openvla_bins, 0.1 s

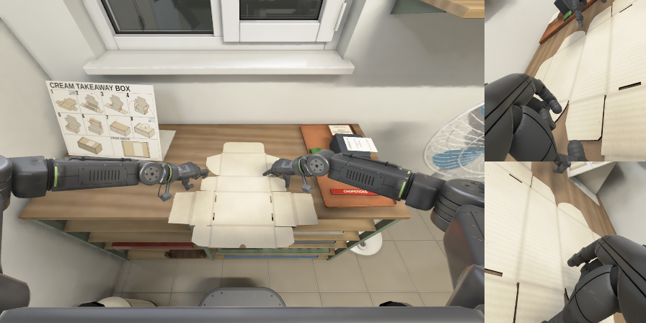R 127 68 709, -10 56 82, -88 -43 19, 57, tips 16 -8 104, 13 88 104, 5 36 62, -8 34 56, -18 33 50. L -164 77 699, 14 52 84, -82 54 -19, 23, tips 17 -15 89, 13 -66 91, 5 -37 63, -9 -34 55, -18 -33 50. Base. Head 0 52. Camera 1404, 0 -62 -78

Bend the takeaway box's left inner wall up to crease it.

114 131 124 129 126 123 190 128 128 128 128 128 128 128 128 128 128 128 128 128 128 128 123 136 120 132 124 118 83 128 128 128 128 128 128 128 128 128 128 128 128 128 128 128 128 128 128 128 128
